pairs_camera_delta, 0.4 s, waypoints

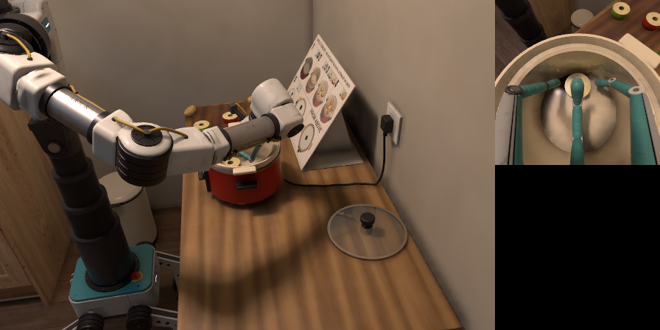R -35 -4 1274, -32 53 79, 90 -9 42, 79, tips 0 -47 200, 41 24 200, 38 -22 122. Camera 807, -9 -81 -58

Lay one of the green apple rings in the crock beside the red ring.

position x=-6 y=-80 z=-52 rotation rx=-0.4 ry=+2.2 rz=+1.1 grip=-1 index index_x=+0 index_y=+0 index_z=+0 middle middle_x=+0 middle_y=+1 middle_z=+0
